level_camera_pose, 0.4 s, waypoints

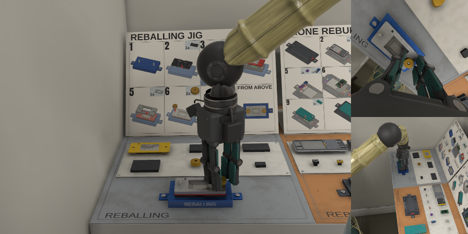R 74 439 763, 0 100 0, 89 0 45, 28. Camera 487, -2 37 93, 100 4 0
R519610441500600500589500545028

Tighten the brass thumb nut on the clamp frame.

R519610441501600500589499546028
